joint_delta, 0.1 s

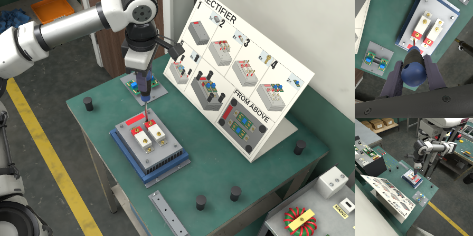R joints -94 110 71 98 67 106 26, 588 312 235, -2 1 -100, -58 -81 1, 33. Torso joints 598. Base. Camera 429 -288 906, 23 55 -80, 93 -38 0

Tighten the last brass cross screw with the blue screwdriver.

R500500500501501500502491 B500500500
